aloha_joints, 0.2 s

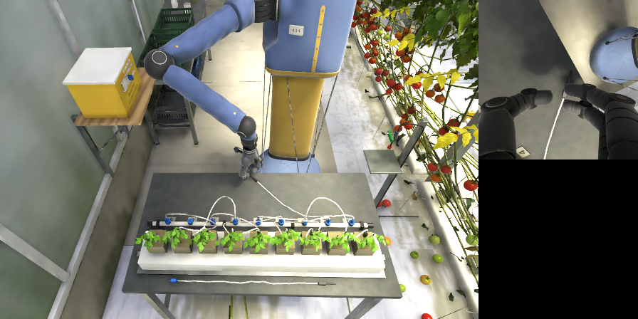R joints 85 42 -118 115 -62 -17 8, 595 -219 844, 0 0 -100, -88 47 0, 17, tips 0 -21 158, 15 19 160, -15 19 160. Torso joints 858. Base. Camera 1507 -84 2056, -63 -13 -77, -15 99 -4
[1.477, 0.727, -2.067, 2.006, -1.085, -0.298, 0.145, 0.11, 0.000, -0.021, 0.158, 0.015, 0.019, 0.160, -0.015, 0.019, 0.160, 0.858, 0.000, 0.000, 0.000]

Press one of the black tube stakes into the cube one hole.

[1.467, 0.698, -2.051, 2.003, -1.099, -0.299, 0.322, 0.11, 0.000, -0.020, 0.159, 0.015, 0.019, 0.160, -0.015, 0.019, 0.160, 0.857, 0.000, 0.000, 0.000]
